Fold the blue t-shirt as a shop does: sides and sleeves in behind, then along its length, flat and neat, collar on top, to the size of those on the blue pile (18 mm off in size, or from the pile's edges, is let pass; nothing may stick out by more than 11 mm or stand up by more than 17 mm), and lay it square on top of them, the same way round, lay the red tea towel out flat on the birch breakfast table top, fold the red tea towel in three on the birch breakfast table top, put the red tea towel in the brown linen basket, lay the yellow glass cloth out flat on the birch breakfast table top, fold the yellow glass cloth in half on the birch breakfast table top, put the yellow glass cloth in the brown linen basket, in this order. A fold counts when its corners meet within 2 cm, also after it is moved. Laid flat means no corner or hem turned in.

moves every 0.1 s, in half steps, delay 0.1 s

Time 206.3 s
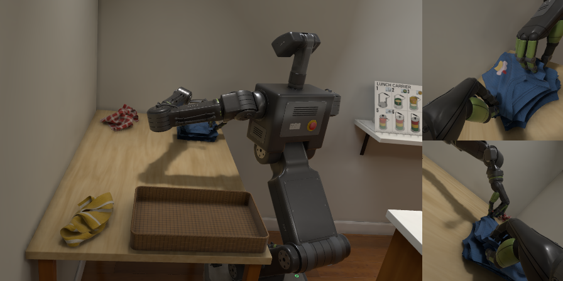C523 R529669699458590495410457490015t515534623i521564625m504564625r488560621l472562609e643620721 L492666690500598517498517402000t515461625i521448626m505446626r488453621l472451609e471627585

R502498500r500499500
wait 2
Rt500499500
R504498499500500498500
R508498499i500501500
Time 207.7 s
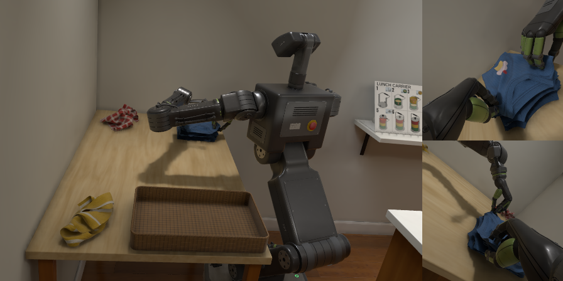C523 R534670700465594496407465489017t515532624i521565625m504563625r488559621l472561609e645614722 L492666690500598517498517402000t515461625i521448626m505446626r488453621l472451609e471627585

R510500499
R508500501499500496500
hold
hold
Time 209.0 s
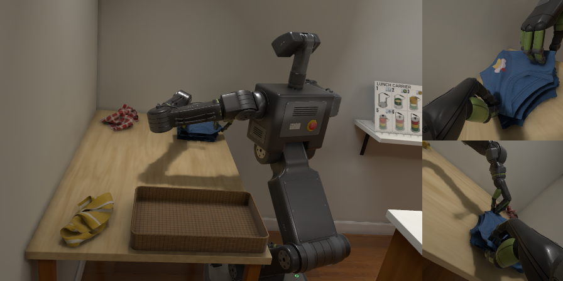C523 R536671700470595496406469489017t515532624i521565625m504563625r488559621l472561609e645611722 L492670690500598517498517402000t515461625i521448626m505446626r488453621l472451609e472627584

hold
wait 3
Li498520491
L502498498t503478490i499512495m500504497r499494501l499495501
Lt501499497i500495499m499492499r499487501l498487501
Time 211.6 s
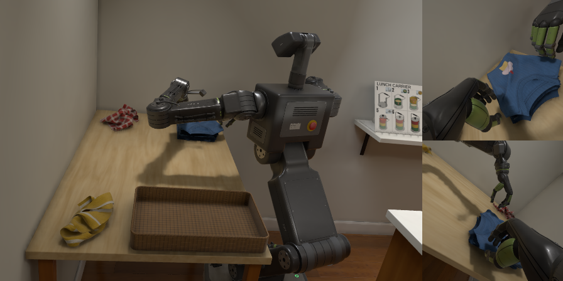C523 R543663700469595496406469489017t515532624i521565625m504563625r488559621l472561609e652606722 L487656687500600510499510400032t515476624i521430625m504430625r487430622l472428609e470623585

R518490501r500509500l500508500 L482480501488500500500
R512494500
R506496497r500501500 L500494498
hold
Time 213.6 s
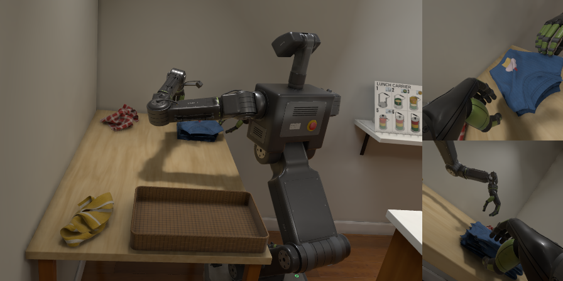C523 R542670706427567485434426486045t515517624i521576625m504577625r488577621l472579609e658621721 L483651687500600500498500400032t515476624i521430625m504430625r487430622l472428609e470622590

hold
R497498496
R493498495
R489498494e495518497
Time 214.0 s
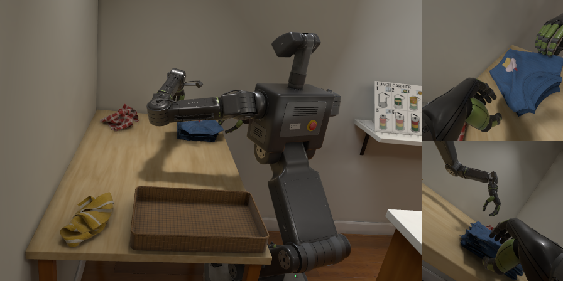C523 R542670706427567485434426486045t515517624i521576625m504577625r488577621l472579609e658621721 L483651687500600500498500400032t515476624i521430625m504430625r487430622l472428609e470622590

R485498492e493520497
R483498492e490518497
R483498492e490516497
R483496494e490514497
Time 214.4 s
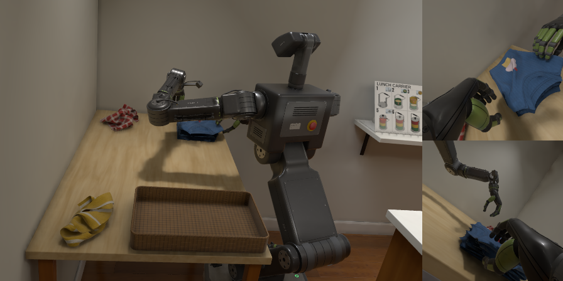C523 R538670705427567485434426486045t515517624i521576625m504577625r488577621l472579609e656624720 L483651687500600500498500400032t515476624i521430625m504430625r487430622l472428609e470622590

R485494496e490514497
R485490496
R485490494
R483492494
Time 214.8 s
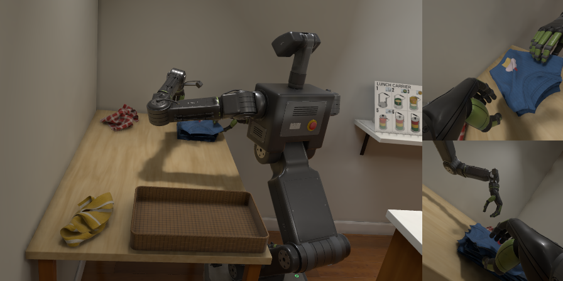C523 R534669704427567485434426486045t515517624i521576625m504577625r488577621l472579609e654627720 L483651687500600500498500400032t515476624i521430625m504430625r487430622l472428609e470622590

R483494496e488512498
R485492496
R490494497
R492496499
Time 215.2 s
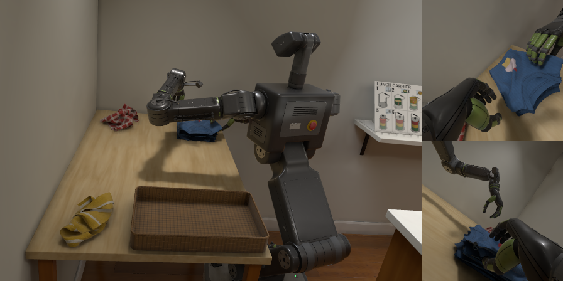C523 R531668703428567485434426486045t515517624i521576625m504577625r488577621l472579609e651629719 L483651687500600500498500400032t515476624i521430625m504430625r487430622l472428609e470622590

R494496499
hold
hold
hold
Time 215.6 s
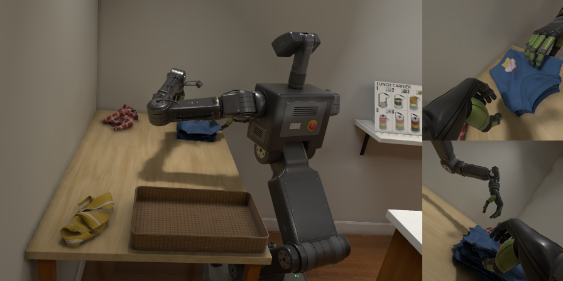C523 R529668703428567485434426486045t515517624i521576625m504577625r488577621l472579609e650629719 L483651687500600500498500400032t515476624i521430625m504430625r487430622l472428609e470622590

hold
R522502501t500501500
R543502502t500501500
R555496502499500496500
R551484501501500490500
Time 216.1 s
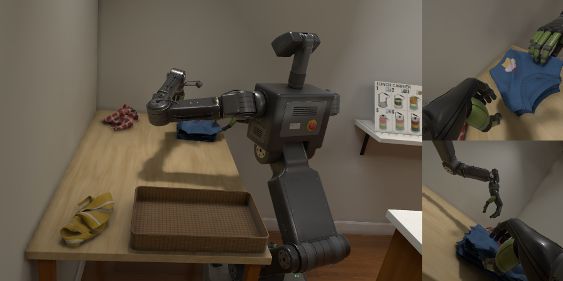C523 R534668703428567485434426486044t515517624i521576625m504577625r488577621l472579609e654628719 L483651687500600500498500400032t515476624i521430625m504430625r487430622l472428609e470622590

R530476500503502481500t500499500
R507474495506502473500
R495478493506500469500
R491480493506500469500
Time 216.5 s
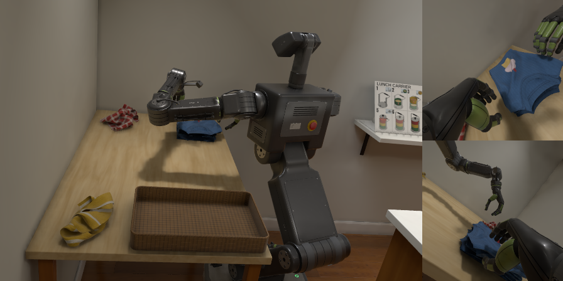C523 R540665703437576487425435485045t515517624i521576625m504577625r488577621l472579609e658619721 L483651687500600500498500400032t515476624i521430625m504430625r487430622l472428609e470622590

R491484495506502469500
R493488493506502469500
R491492493506500469500
R489494494508500469500
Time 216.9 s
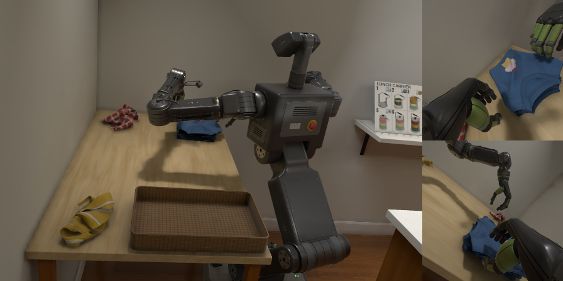C523 R538663702459591491411458484045t515517624i521576625m504577625r488577621l472579609e648600722 L483651687500600500498500400032t515476624i521430625m504430625r487430622l472428609e470622590

R487496494508500471500
R487496496506500471500
R486494498506502471500
R486494498506502473500e398422412
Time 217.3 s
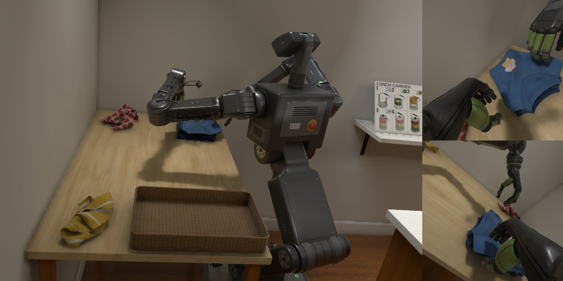C523 R536663702480598496404479482045t515517624i521576625m504577625r488577621l472579609e627574713 L483651687500600500498500400032t515476624i521430625m504430625r487430622l472428609e470622590

R483498494504500475500e428464438
R481500493504500475500e443488458
R479504495504502483500e458502474
R481512497501502494500e470514490
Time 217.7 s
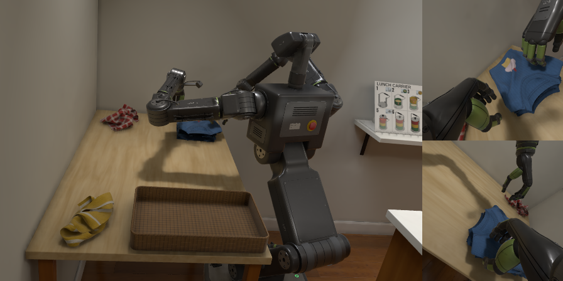C523 R532663701498600500402498482045t515517624i521576625m504577625r488577621l472579609e610563698 L483651687500600500498500400032t515476624i521430625m504430625r487430622l472428609e470622591

R489512496500500498500e484514498
hold
hold
hold
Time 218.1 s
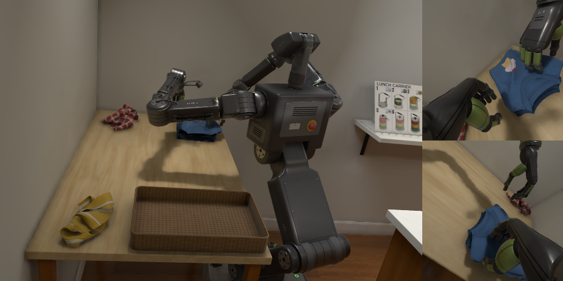C523 R530665701500600500401500483045t515517624i521576625m504577625r488577621l472579609e606565697 L483651687500600500498500400032t515476624i521430625m504430625r487430622l472428609e470622591

R504508499
R504516499
R506520501499500504500
R506516501497500510500
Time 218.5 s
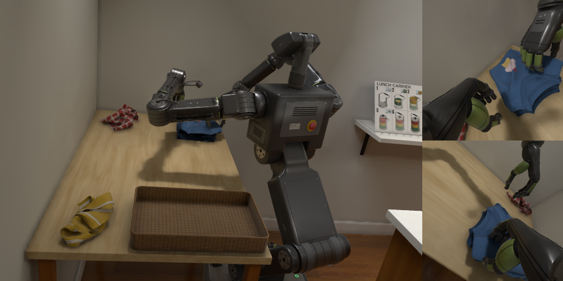C523 R530667701500600500402500483045t515517624i521576625m504577625r488577621l472579609e606566698 L483651687500600500498500400032t515476624i521430625m504430625r487430622l472428609e470622590

R508510501498500514500
R506504499498500514500
R506502499498500514500
R506502499498500514500
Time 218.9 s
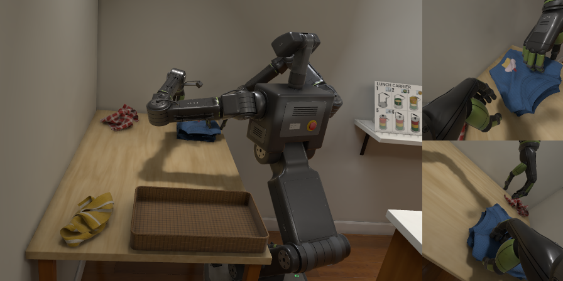C523 R531670701490599498402490483045t515517624i521576625m504577625r488577621l472579609e613572706 L483651687500600500498500400032t515476624i521430625m504430625r487430622l472428609e470622591

R504502499496500515500
R504502499496500515500
R506502499498500514500
R506502499498502514500
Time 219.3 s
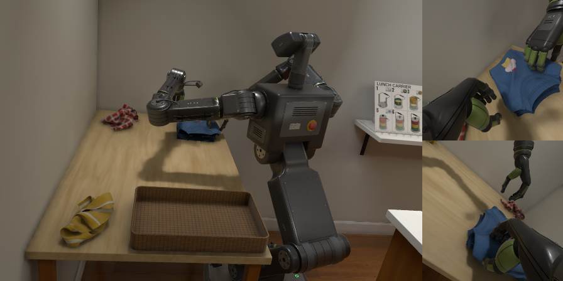C523 R531670701480598496404479483045t515517624i521576625m504577625r488577621l472579609e621581714 L483651687500600500498500400032t515476624i521430625m504430625r487430622l472428609e470622590

R504502499498500512500
R504502499497500510500
R502500500499500508500
R502500500499500506500
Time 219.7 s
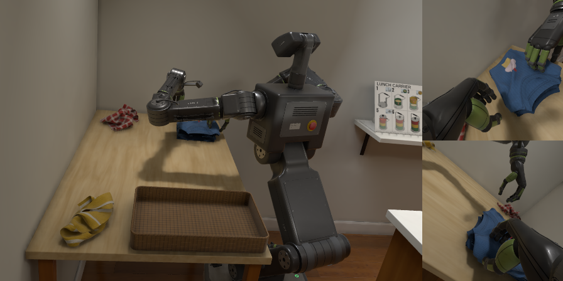C523 R531671701471596495406471484045t515517624i521576625m504577625r488577621l472579609e628590719 L483651687500600500498500400032t515476624i521430625m504430625r487430622l472428609e470622590

hold
hold
hold
R504500499499500504500
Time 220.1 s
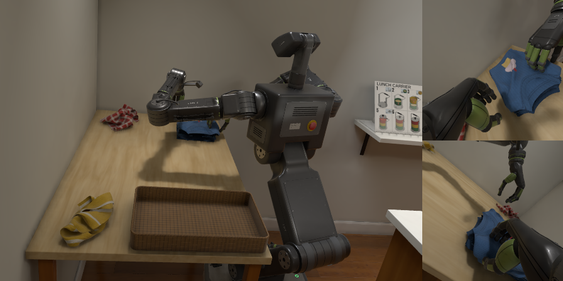C523 R531671701469595494406469484045t515517624i521576625m504577625r488577621l472579609e630592720 L483651687500600500498500400032t515476624i521430625m504430625r487430622l472428609e470622590

R506502499499500508500
R508506499499500510500
R508506499497500510500
R508504499497500508500
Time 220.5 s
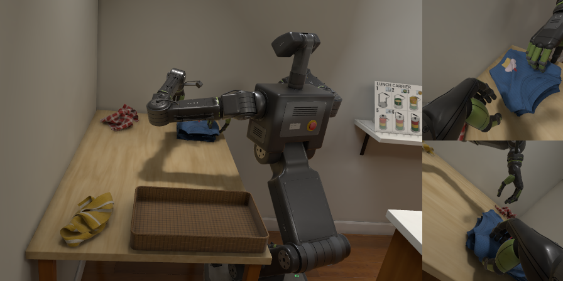C523 R531672701464593494408464484045t515517624i521576625m504577625r488577621l472579609e634598721 L483651687500600500498500400032t515476624i521430625m504430625r487430622l472428609e470622590

R506502499
R504500499500500502500
hold
hold
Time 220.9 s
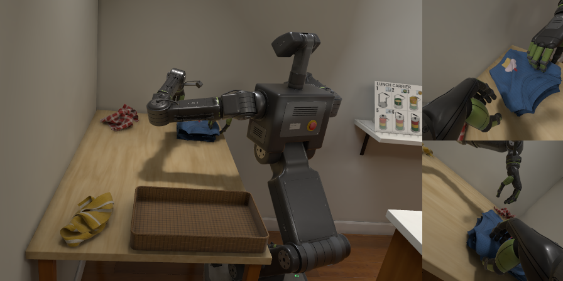C523 R532673701461592493409461484045t515517624i521576625m504577625r488577621l472579609e637603722 L483651687500600500498500400032t515476624i521430625m504430625r487430622l472428609e470622590

hold
R500496498500500498500t500505500i500496500m500496500r500495500l501495500
R498494498501500494500
R496494499503500492500i500496500m500496500l500495500
R496494499501500492500t500504500i500496500m500496500r500496500l500495500
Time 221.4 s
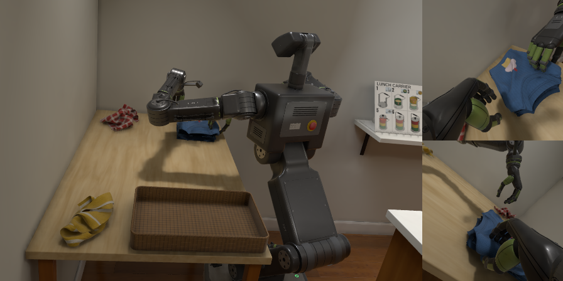C523 R531673701463593493409463484040t515520624i521573625m504574625r488573621l473576609e636601722 L483651687500600500498500400032t515476624i521430625m504430625r487430622l472428609e470622590

R498494498i500496500m500496500
R498494498502500498500t500503500m500496500
R498496498t500505499m500499500r500496500l500496500
R498496498500500502500t501517496i499492498m500496499r500496500l500496500
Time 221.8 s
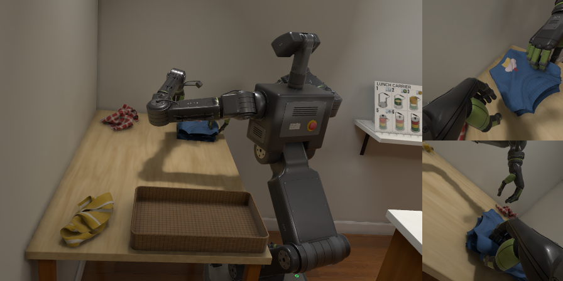C523 R531672701467594494407466484033t515523624i521570625m504571625r488570621l473571609e632596721 L483651687500600500498500400032t515476624i521430625m504430625r487430622l472428609e470622590

Rt502527492i499487497m500493498r500496500
Ri499488497r500497500l500498500
Rt501510497r500496500l500497500
Rt500501500i500495499m500498500r500496500l500496500
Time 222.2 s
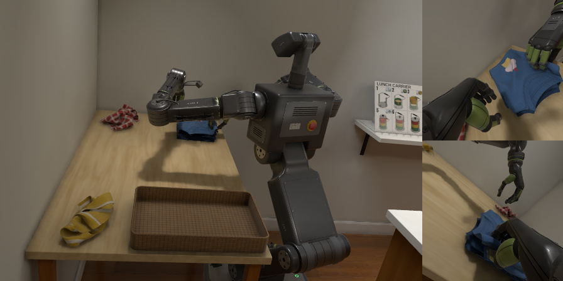C523 R530672701467594494407466484009t516540620i521562624m504565624r488566621l473567609e632596721 L483651687500600500498500400032t515476624i521430625m504430625r487430622l472428609e470622590

Rt500497502i500497500r500496500l500496500
Rt500496502i500498500m500499501r500497500l500497500
Rt500495502i500499500r500497500l500498500
Rt500496501l500498500
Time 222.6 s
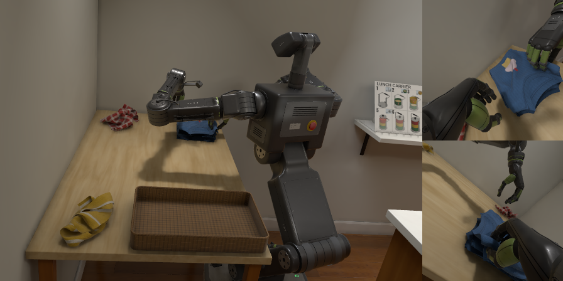C523 R530672701466594494407466484011t515537622i521562624m504564624r488561622l472563609e632596721 L483651687500600500498500400032t515476624i521430625m504430625r487430622l472428609e470622590

Rt500497501r500498500
Rt500497501i500500501r500498500
hold
Rt500498501i500501501m500501501r499500500l500501500
R506500499t500493501i501507501m500506501r500507500l499508501
